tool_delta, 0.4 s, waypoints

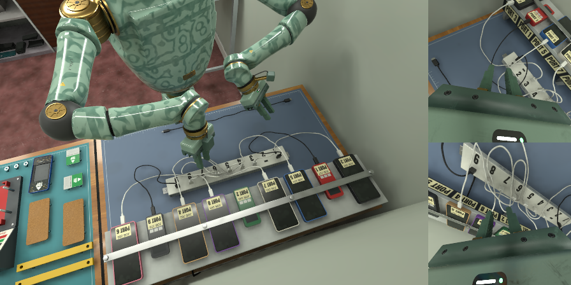R -42 661 286, 11 94 -31, 49 22 84, 29. L 192 667 476, 61 71 -34, -49 0 -87, 25. Base. Camera 832, -1 88 47, 100 1 0

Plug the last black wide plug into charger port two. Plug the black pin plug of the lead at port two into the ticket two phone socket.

R532520497500512489500 L493471506507500493504
